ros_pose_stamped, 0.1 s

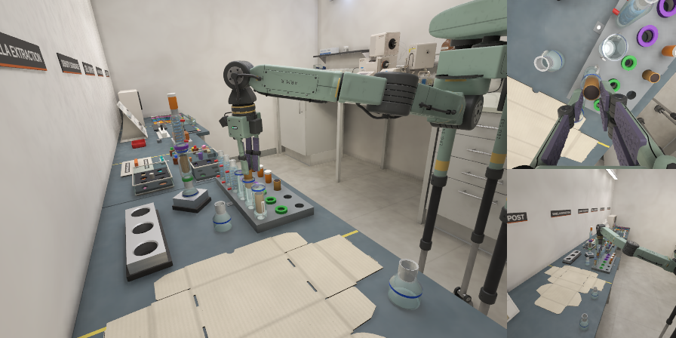R 879 30 942, 0 0 -100, -70 -72 0, 23. Base. Camera 937 729 1200, -9 -93 -36, -99 13 -8
pose: {position: {x: 0.8795, y: 0.0304, z: 0.9416}, orientation: {x: -0.927, y: 0.376, z: -0.001, w: 0.001}}
gripper: {position: 0.0235}
base: {forward: 0.0000, left: 0.0000, turn_left: 0.000}

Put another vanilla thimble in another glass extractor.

pose: {position: {x: 0.8795, y: 0.0304, z: 0.9296}, orientation: {x: -0.927, y: 0.376, z: -0.001, w: 0.000}}
gripper: {position: 0.0207}
